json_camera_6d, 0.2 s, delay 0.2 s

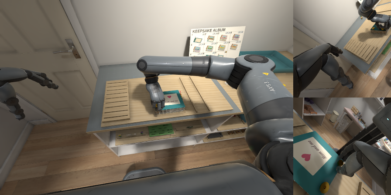R 58 38 599, -2 62 79, 34 74 -58, 28, tips 17 24 123, 26 69 125, 6 68 124, -13 40 66. L -336 4 335, -1 62 79, -21 77 -60, 96, tips 17 13 122, 29 -106 123, 6 -107 125, -18 -107 121. Base. Head -8 52. Camera 573, 0 -62 -79
{"right": {"position": [0.058, 0.038, 0.599], "rotation": [0.941, -0.254, 0.222, 0.337, 0.743, -0.578], "gripper": 0.028, "thumb": [0.017, 0.024, 0.123], "index": [0.026, 0.069, 0.125], "middle": [0.006, 0.068, 0.124], "ring": [-0.013, 0.040, 0.066]}, "left": {"position": [-0.336, 0.004, 0.335], "rotation": [0.977, 0.169, -0.126, -0.211, 0.768, -0.605], "gripper": 0.096, "thumb": [0.017, 0.013, 0.122], "index": [0.029, -0.106, 0.123], "middle": [0.006, -0.107, 0.125], "ring": [-0.018, -0.107, 0.121]}, "base": [0.000, 0.000, 0.000], "head": [-0.139, 0.906]}

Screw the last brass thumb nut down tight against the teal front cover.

{"right": {"position": [0.058, 0.040, 0.601], "rotation": [0.925, -0.289, 0.247, 0.380, 0.727, -0.572], "gripper": 0.027, "thumb": [0.017, 0.026, 0.123], "index": [0.026, 0.068, 0.125], "middle": [0.006, 0.067, 0.124], "ring": [-0.013, 0.041, 0.066]}, "left": {"position": [-0.336, 0.004, 0.335], "rotation": [0.977, 0.169, -0.126, -0.211, 0.768, -0.604], "gripper": 0.096, "thumb": [0.017, 0.013, 0.122], "index": [0.029, -0.106, 0.123], "middle": [0.006, -0.107, 0.125], "ring": [-0.018, -0.107, 0.121]}, "base": [0.000, 0.000, 0.000], "head": [-0.139, 0.906]}
